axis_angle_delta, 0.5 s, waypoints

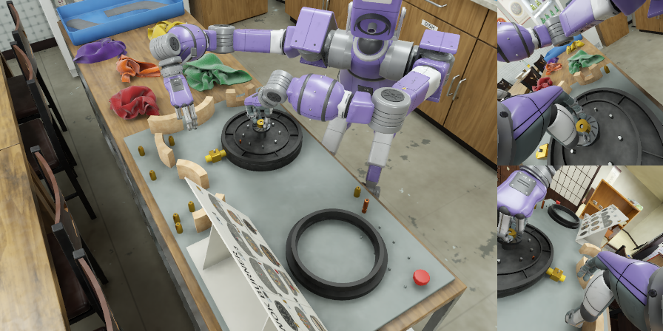R 482 -452 143, 0 0 -100, 71 71 0, 68, tips 15 5 124, 24 88 126, 6 88 125, -10 40 66. L 368 -256 103, 0 2 -100, 44 90 2, 23, tips 15 -27 125, 24 -66 127, 5 -65 125, -10 -41 57. Base. Camera 1281 175 967, -61 -32 -73, -43 90 -4

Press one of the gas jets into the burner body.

right position: 0.0 0.0 0.0; gripper: 6.8; thumb: 0.0 0.1 0.0; index: 0.0 0.0 0.0; middle: 0.0 0.0 0.0; ring: 0.0 0.0 -0.1
left position: 0.0 0.1 0.0; rotation: 0.01 -0.01 1.00 47.2; gripper: 3.5; thumb: 0.0 0.6 -0.1; index: 0.0 -0.6 -0.1; middle: 0.1 -0.6 0.0; ring: 0.0 0.1 0.7
base: 0.0 0.0 0.0
